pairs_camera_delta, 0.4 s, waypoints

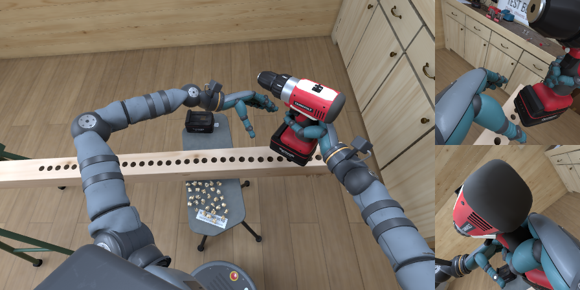R 179 -71 610, -84 -30 45, 49 -78 39, 0, tips 14 41 119, 17 56 122, 5 46 121, -12 51 120, -28 64 108. L 133 -72 704, 69 70 19, -63 71 -33, 96, tips 15 10 124, 21 -103 125, 4 -104 125, -13 -105 122, -28 -103 103. Camera 1706, -10 -48 -87

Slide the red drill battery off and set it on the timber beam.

R: position x=+0 y=-3 z=-6 rotation rx=-0.2 ry=+1.6 rz=-0.9 thumb thumb_x=+6 thumb_y=+29 thumb_z=-16 index index_x=+3 index_y=-16 index_z=-6 middle middle_x=+0 middle_y=-4 middle_z=-2 ring ring_x=+0 ring_y=-2 ring_z=-1 little little_x=+0 little_y=-1 little_z=+0 | L: position x=+0 y=+0 z=+0 rotation rx=+0.1 ry=+0.1 rz=+0.0 thumb thumb_x=+0 thumb_y=+0 thumb_z=+1 index index_x=+0 index_y=-2 index_z=+0 little little_x=+0 little_y=+0 little_z=+0
